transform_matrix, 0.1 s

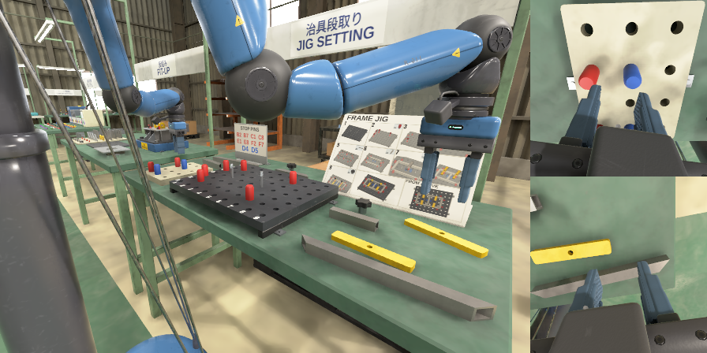R 397 -500 162, 0 0 -100, 0 -100 0, 42. L 413 462 106, 0 0 -100, -20 -98 0, 40. Base. Camera -103 -557 306, 69 66 -29, 69 -72 0
right matrix: 1.000 0.000 -0.001 0.397 0.000 -1.000 0.000 -0.500 -0.001 0.000 -1.000 0.162; gripper: 0.042
left matrix: 0.979 -0.204 -0.003 0.413 -0.204 -0.979 -0.002 0.462 -0.002 0.003 -1.000 0.106; gripper: 0.040
base: 0.000 0.000 0.000

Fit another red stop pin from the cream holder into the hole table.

right matrix: 1.000 0.000 0.000 0.397 0.000 -1.000 0.000 -0.500 0.000 0.000 -1.000 0.162; gripper: 0.043
left matrix: 0.979 -0.204 -0.003 0.419 -0.204 -0.979 0.006 0.499 -0.004 -0.006 -1.000 0.080
